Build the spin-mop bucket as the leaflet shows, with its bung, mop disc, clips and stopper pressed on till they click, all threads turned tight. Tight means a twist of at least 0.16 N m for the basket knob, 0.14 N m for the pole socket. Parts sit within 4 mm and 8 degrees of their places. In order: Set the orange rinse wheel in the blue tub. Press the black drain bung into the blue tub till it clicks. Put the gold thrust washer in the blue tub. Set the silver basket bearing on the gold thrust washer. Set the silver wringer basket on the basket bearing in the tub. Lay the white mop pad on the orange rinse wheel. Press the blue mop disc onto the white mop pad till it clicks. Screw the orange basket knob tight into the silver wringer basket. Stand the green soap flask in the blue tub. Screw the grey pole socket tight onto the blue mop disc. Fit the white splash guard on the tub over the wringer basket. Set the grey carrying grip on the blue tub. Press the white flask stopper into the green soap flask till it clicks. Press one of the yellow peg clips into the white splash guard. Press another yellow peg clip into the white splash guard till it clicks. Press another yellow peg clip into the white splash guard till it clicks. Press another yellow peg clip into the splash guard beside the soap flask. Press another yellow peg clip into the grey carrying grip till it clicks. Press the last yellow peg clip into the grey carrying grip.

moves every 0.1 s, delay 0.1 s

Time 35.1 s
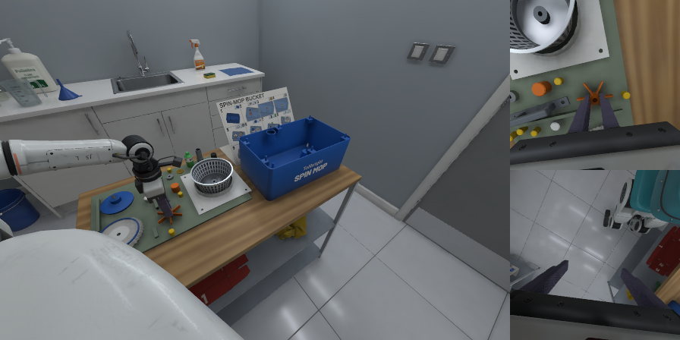C540 R595563233500600500417500556128e620523168 L424632351500600500547500412022e379539295 E534540

L500461500e497504491
L500455500
L500453500
L500453500
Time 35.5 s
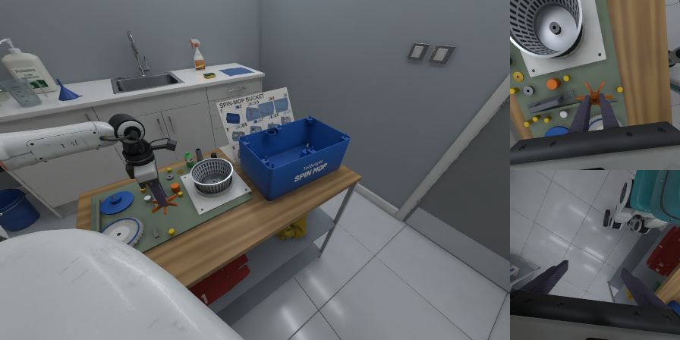C540 R595563233500600500417500556128e620523168 L424614351501600500547500412021e377540291 E534540

L500452500
L500453500
L500460501
L500468501
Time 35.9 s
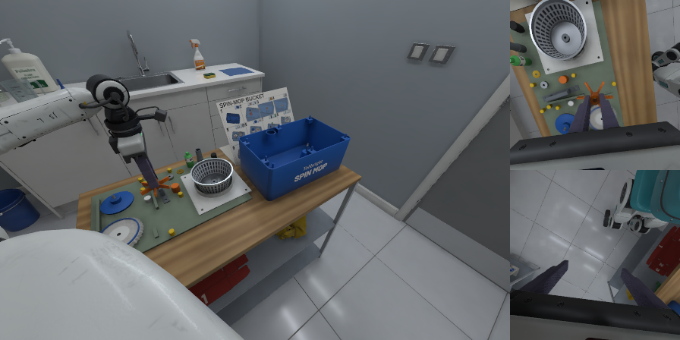C540 R595564233500600500417500556128e620523168 L424591351501600500547500412021e378539293 E534540

L500478500
L501487500
L501494500
hold
